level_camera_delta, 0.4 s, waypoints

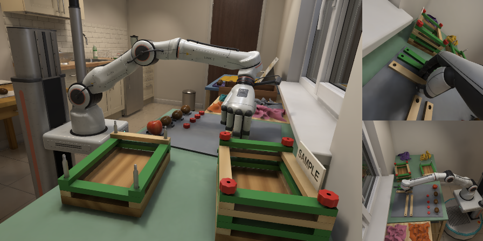R 231 317 747, 1 100 0, -39 0 -92, 21, tips 21 45 176, 33 87 178, 9 87 177, -14 57 92, -30 56 83. Base. Camera 347, 1 32 95, 100 -4 0

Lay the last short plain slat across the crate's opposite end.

R494487496500499500484t504537486i497481493m499482493r500500493l501501495 B500500500
